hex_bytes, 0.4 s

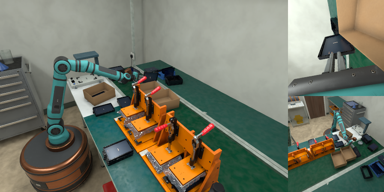R -24 797 1620, 71 28 65, -20 96 -19, 10. Base. Camera 967, -1 54 84, 100 1 0

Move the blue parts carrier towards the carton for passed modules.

5727A695487C7DA825FFF800800800
